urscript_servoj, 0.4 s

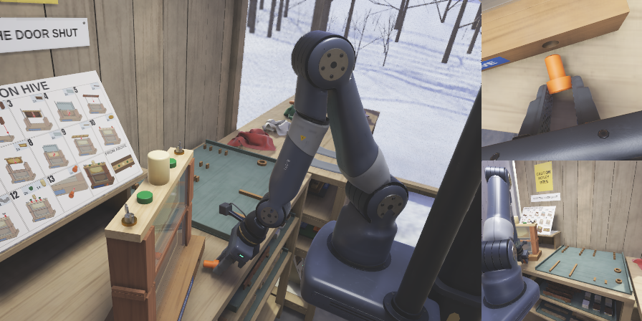R joints -38 39 128 -147 18 165, 367 195 26, 48 16 -86, 33 -94 1, 25. Torso joints 556. Base. Camera 80 783 639, 36 -83 -43, -89 -44 9
servoj([-0.6700, 0.6809, 2.2258, -2.5655, 0.3162, 2.8740])
rq_move(196)
set_torso([0.556])
set_base([0.000, 0.000, 0.0000])

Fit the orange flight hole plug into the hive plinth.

servoj([-0.6539, 0.6804, 2.2181, -2.5940, 0.3018, 2.8894])
rq_move(254)
set_base([0.000, 0.000, -0.0001])
